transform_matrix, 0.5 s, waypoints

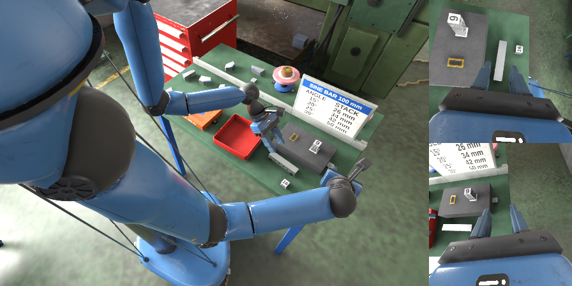R 608 -39 148, 49 59 -64, 77 -64 0, 42. L 444 130 97, 44 -50 -74, -75 -66 0, 42. Base. Camera 223 -366 848, -1 58 -82, 100 -6 -6
right matrix: 0.415 0.767 0.490 0.608 0.490 -0.642 0.589 -0.039 0.766 -0.005 -0.643 0.148; gripper: 0.042
left matrix: 0.491 -0.753 0.438 0.444 -0.559 -0.658 -0.505 0.130 0.668 0.003 -0.744 0.097; gripper: 0.042
base: 0.000 0.000 0.000

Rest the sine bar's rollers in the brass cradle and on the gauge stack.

right matrix: 0.415 0.767 0.490 0.607 0.490 -0.642 0.589 -0.039 0.766 -0.004 -0.642 0.148
left matrix: 0.487 -0.754 0.441 0.471 -0.563 -0.657 -0.501 0.097 0.668 -0.004 -0.744 0.045
